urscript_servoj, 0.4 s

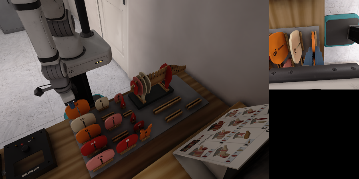R joints 21 29 144 -1 7 69, 349 -111 907, 0 0 -100, -100 -2 0, 5. Torso joints 591. Base. Camera 853 -107 1495, -55 38 -74, 55 84 3
servoj([0.3674, 0.5053, 2.5133, -0.0124, 0.1246, 1.1995])
rq_move(244)
set_torso([0.591])
set_base([0.000, 0.000, 0.0000])

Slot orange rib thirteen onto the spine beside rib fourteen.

servoj([0.2272, 0.2865, 2.5275, -0.0088, 0.3283, 1.0880])
rq_move(255)
